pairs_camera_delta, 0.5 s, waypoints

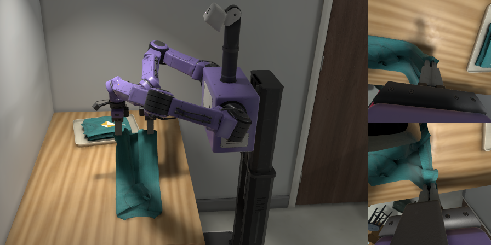R -147 34 1841, -3 88 48, -11 -48 87, 7. L -282 39 1824, -4 87 49, -11 -49 86, 4. Base. Camera 1069, 3 -89 -46

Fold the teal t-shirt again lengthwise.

R: position x=+12 y=+12 z=-79 rotation rx=+2.5 ry=-0.2 rz=+0.5 grip=-3 | L: position x=+12 y=+11 z=-80 rotation rx=+4.4 ry=+0.0 rz=+0.2 grip=-3 | base forward=+0 left=+0 turn_left=+0.0
